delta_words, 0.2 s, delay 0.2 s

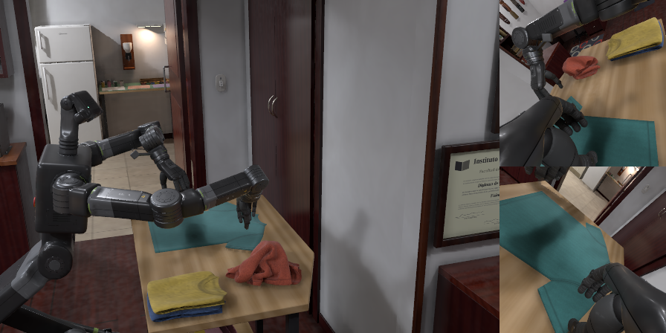R -38 734 1705, 0 100 0, -26 0 96, 41, tips 15 19 124, 21 75 125, 4 75 125, -12 76 122, -27 78 109. L -299 662 1787, 0 100 0, -81 0 59, 39, tips 15 -21 124, 21 -75 125, 4 -75 125, -12 -76 122, -28 -78 109. Base. Camera 834, -1 30 96, 100 3 0

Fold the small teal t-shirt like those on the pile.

R down 13 away 1 tipaway 0 open 1t500499500i500500500m500500500r500500500l500500500 L left 17 down 34 near 31 cw 16 open 3t500502500i500499500m500500500r500500500l500500500 B500500500
